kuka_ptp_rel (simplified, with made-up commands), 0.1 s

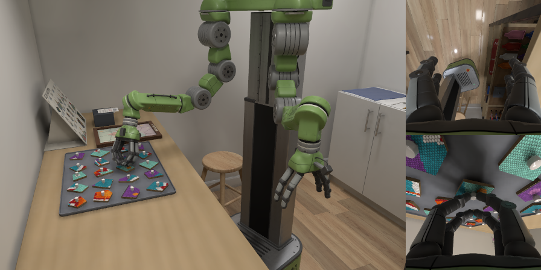R joints 9 -14 51 65 47 -94 -102, 578 -195 41, 43 25 -87, -51 86 0, 8, tips 18 -11 147, 18 13 147, -18 7 145, -18 -7 145. L joints 46 -26 72 66 121 147 -127, 336 465 97, 0 0 -100, 93 -36 0, 126, tips 18 74 147, 18 -74 147, -18 -74 147, -18 74 147. Torso joints 722. Base. Camera 1063 881 601, -60 -71 -37, -76 65 -1

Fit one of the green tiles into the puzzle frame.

R: PTP_REL {A1 0.01, A2 -0.22, A3 0.87, A4 0.31, A5 0.46, A6 -1.20, A7 0.81}
R: GRIP(0.0)
